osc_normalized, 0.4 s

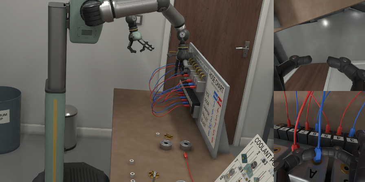R 622 -152 216, 5 -27 -96, 3 96 -27, 7, tips 0 -15 127, 23 78 145, 0 10 130, -23 77 145. L 432 254 238, 27 -14 -95, -82 48 -31, 26, tips 0 23 129, 23 -101 131, 0 -21 130, -23 -102 129. Base. Camera -111 -2052 818, 22 91 -34, 98 -20 9

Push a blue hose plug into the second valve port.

[0.021, 0.001, 0.005, 0.000, 0.000, 0.000, 1.00, 0.000, 0.000, 0.000, 0.000, 0.000, 0.000, 0.000, 0.000, 0.000, 0.000, 0.000, 0.000, 0.007, 0.000, -0.003, 0.000, 0.000, 0.000, 0.59, 0.000, 0.000, 0.000, 0.000, 0.000, 0.000, 0.000, 0.000, 0.000, 0.000, 0.000, 0.000, 0.000, 0.000, 0.000]
